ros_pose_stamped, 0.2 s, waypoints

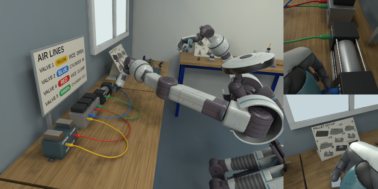R 552 -473 332, 32 52 -79, 86 -52 1, 8, tips 24 38 133, 26 78 135, 9 55 93. L 1009 -171 49, 60 -21 -77, 24 -87 42, 0, tips 21 -44 132, 28 -71 136, 9 -56 78. Base. Camera 424 1130 657, 24 -88 -41, -96 -28 5
right_pose: {position: {x: 0.5518, y: -0.4729, z: 0.3324}, orientation: {x: -0.823, y: -0.466, z: -0.285, w: 0.156}}
right_gripper: {position: 0.0081}
right_thumb: {thumb_x: 0.0241, thumb_y: 0.0379, thumb_z: 0.1330}
right_index: {index_x: 0.0262, index_y: 0.0784, index_z: 0.1349}
right_middle: {middle_x: 0.0087, middle_y: 0.0545, middle_z: 0.0927}
left_pose: {position: {x: 1.0087, y: -0.1713, z: 0.0485}, orientation: {x: 0.923, y: 0.184, z: 0.291, w: 0.170}}
left_gripper: {position: 0.0000}
left_thumb: {thumb_x: 0.0214, thumb_y: -0.0444, thumb_z: 0.1320}
left_index: {index_x: 0.0278, index_y: -0.0709, index_z: 0.1359}
left_middle: {middle_x: 0.0089, middle_y: -0.0558, middle_z: 0.0785}
base: {forward: 0.0000, left: 0.0000, turn_left: 0.000}

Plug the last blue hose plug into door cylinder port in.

right_pose: {position: {x: 0.5536, y: -0.4727, z: 0.3317}, orientation: {x: -0.823, y: -0.466, z: -0.285, w: 0.156}}
right_thumb: {thumb_x: 0.0240, thumb_y: 0.0378, thumb_z: 0.1330}
right_index: {index_x: 0.0259, index_y: 0.0784, index_z: 0.1348}
right_middle: {middle_x: 0.0080, middle_y: 0.0547, middle_z: 0.0929}
left_pose: {position: {x: 1.0206, y: -0.1674, z: 0.0465}, orientation: {x: 0.923, y: 0.185, z: 0.292, w: 0.170}}
left_thumb: {thumb_x: 0.0270, thumb_y: -0.0636, thumb_z: 0.1217}
left_index: {index_x: 0.0310, index_y: -0.0512, index_z: 0.1235}
left_middle: {middle_x: 0.0089, middle_y: -0.0558, middle_z: 0.0786}
base: {forward: 0.0001, left: 0.0000, turn_left: 0.000}
